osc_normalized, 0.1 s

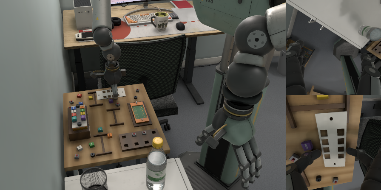R 332 -374 832, -6 -12 -99, -45 -88 14, 56, tips 0 -37 135, 23 102 129, 0 36 137, -23 102 129. L 484 309 1095, 0 0 -100, 0 -100 0, 126, tips 0 76 145, 23 -74 147, 0 -74 147, -23 -74 147. Camera 935 525 1629, -53 -60 -60, -76 65 1

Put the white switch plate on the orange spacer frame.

[-0.001, 0.001, -0.008, 0.000, 0.000, 0.000, 0.16, 0.000, 0.019, -0.022, 0.000, 0.000, 0.000, 0.000, -0.016, -0.022, 0.000, 0.000, 0.000, 0.000, 0.000, 0.000, 0.000, 0.000, 0.000, -1.00, 0.000, 0.000, 0.000, 0.000, 0.000, 0.000, 0.000, 0.000, 0.000, 0.000, 0.000, 0.000]
